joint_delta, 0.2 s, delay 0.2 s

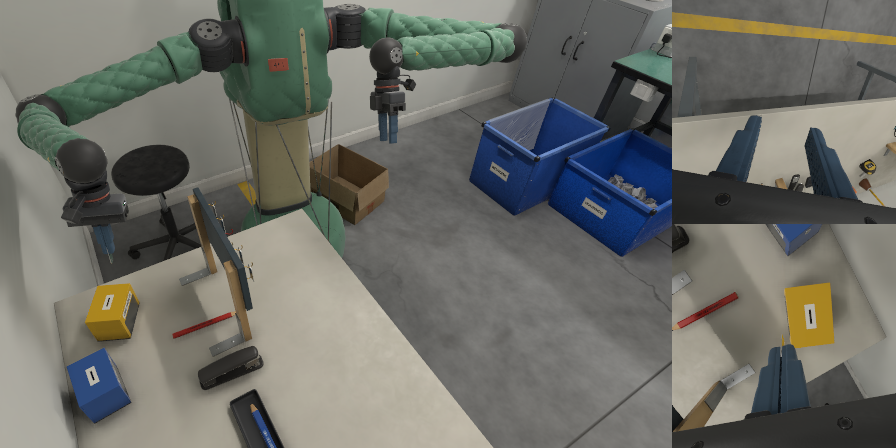R joints 66 73 -53 99 76 -97 -150, 756 -622 257, 19 -9 -98, -17 -98 6, 0. L joints 95 48 -81 128 77 -89 -8, 663 113 315, 41 -9 -91, 91 4 41, 42. Torso joints 604. Base. Camera 1562 -408 985, -66 27 -70, 37 93 1

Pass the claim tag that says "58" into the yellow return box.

R468484479399540492481500 L500501500501499500500500 B500500500
